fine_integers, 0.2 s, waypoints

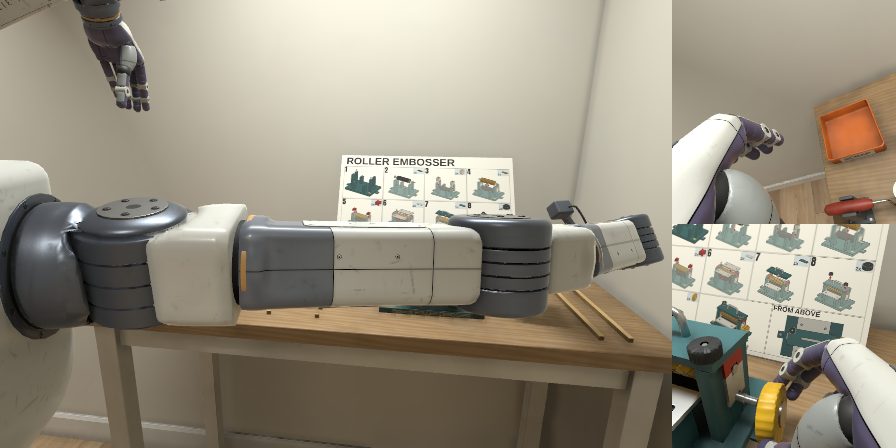R 343 -767 57, 34 54 -77, 93 -27 23, 44, tips 14 18 124, 24 77 125, 6 75 125, -10 42 56, -22 42 51. L 512 -97 376, 0 0 -100, -100 0 0, 96, tips 15 12 123, 21 -106 124, 4 -106 125, -13 -107 122, -28 -104 102. Base. Camera -299 -344 335, 96 -16 -24, -16 -99 1
34292,-76693,5748,-21491,-17443,-9504,4378,1449,1757,12413,2416,7726,12544,614,7543,12524,-1006,4219,5590,-2198,4208,5072,51152,-9713,37586,-22214,22212,-7,9600,1505,1197,12309,2111,-10565,12424,396,-10618,12530,-1256,-10691,12154,-2816,-10437,10222,0,0,0

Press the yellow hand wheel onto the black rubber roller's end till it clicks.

35096,-76428,5625,-21127,-16016,-10809,2882,1731,4495,11715,2196,6089,12232,613,6274,12161,-1018,4240,5578,-2145,4165,5097,51152,-9730,37588,-22215,22215,3,9600,1503,1197,12309,2112,-10565,12424,396,-10618,12530,-1257,-10691,12154,-2817,-10437,10222,1,0,2
